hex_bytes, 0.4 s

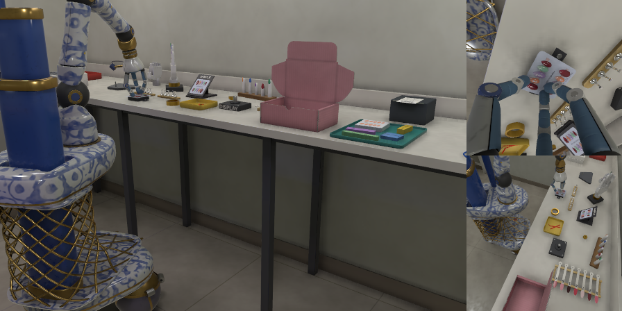R -413 311 1922, 12 98 16, 60 -20 77, 19, tips 0 -35 147, 8 4 147, -7 4 147. Base. Camera 1153, 0 30 95, 100 1 0

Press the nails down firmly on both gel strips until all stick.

802817820800800800DF1800800800800800800800800800800800800
